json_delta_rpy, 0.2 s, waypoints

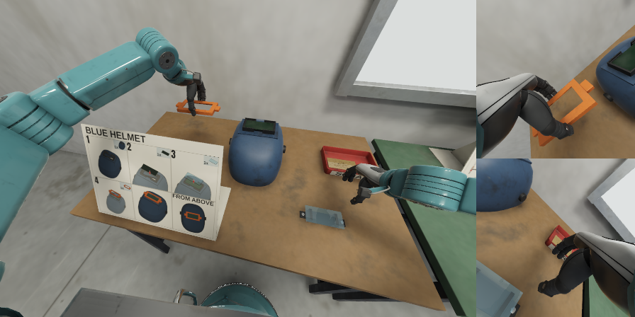R 468 -316 94, 3 -1 -100, 99 -10 3, 66, tips 15 6 124, 24 87 125, 6 87 125. L 667 214 236, 2 0 -100, -100 9 -2, 67, tips 15 -4 124, 20 -86 125, 4 -86 126. Base. Camera 164 9 535, 66 8 -75, 12 -99 0

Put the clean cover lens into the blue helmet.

{"right": {"position": {"x": -49.7, "y": 18.3, "z": -8.0}, "rotation": {"roll": 0.1, "pitch": 0.6, "yaw": 0.0}, "grip": 0.70, "thumb": {"thumb_x": 0.2, "thumb_y": -0.8, "thumb_z": 0.0}, "index": {"index_x": 0.0, "index_y": 0.2, "index_z": 0.0}, "middle": {"middle_x": 0.0, "middle_y": 0.2, "middle_z": 0.0}}, "left": {"position": {"x": 0.3, "y": 0.0, "z": 0.1}, "grip": 0.53, "thumb": {"thumb_x": -0.2, "thumb_y": -9.0, "thumb_z": 0.0}, "index": {"index_x": -0.2, "index_y": 5.0, "index_z": 0.0}, "middle": {"middle_x": 0.1, "middle_y": 4.9, "middle_z": -1.1}}, "base": {"forward": 0.1, "left": 0.0, "turn_left": 0.0}}
